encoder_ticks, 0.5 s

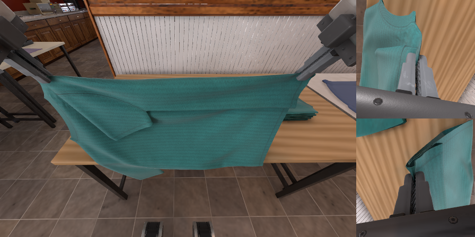R joints 134 70 -101 117 -79 95 -44, 402 -299 1125, 37 1 -93, -93 -2 -37, 3. L joints 132 73 -98 118 -80 98 -44, 391 313 1124, 37 1 -93, 93 1 37, 4. Torso joints 379. Base. Head 0 45. Camera 121 0 1254, 71 0 -71, 0 -100 0
3571,2843,896,3374,1153,3127,1542,3,3549,2878,936,3393,1142,3161,1551,4,379,0,0,2048,2048,2560

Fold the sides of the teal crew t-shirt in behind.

3516,2798,876,3309,1140,3097,1515,0,3497,2834,914,3326,1128,3134,1523,0,379,0,0,2048,2048,2560
